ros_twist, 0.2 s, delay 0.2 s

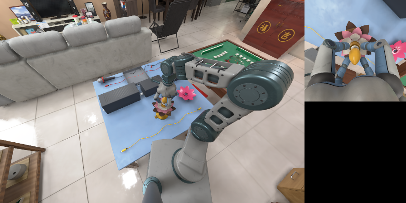R 398 144 201, 0 0 -100, 40 -92 0, 50, tips 0 -35 158, 34 0 157, 0 34 157, -34 0 158. Base. Head 8 56. Camera 10 173 746, 55 8 -83, 14 -99 0

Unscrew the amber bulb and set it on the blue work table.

twist: {linear: {x: -0.004, y: 0.001, z: -0.001}, angular: {x: 0.00, y: 0.00, z: -1.02}}
gripper: {position: 0.050}
thumb: {thumb_x: 0.000, thumb_y: 0.000, thumb_z: 0.000}
index: {index_x: 0.000, index_y: 0.000, index_z: 0.000}
middle: {middle_x: 0.000, middle_y: 0.000, middle_z: 0.000}
ring: {ring_x: 0.000, ring_y: 0.000, ring_z: 0.000}
cmd_vel: {linear: {x: 0.000, y: 0.000}, angular: {z: 0.00}}
head: {pan: 0.00, tilt: 0.00}
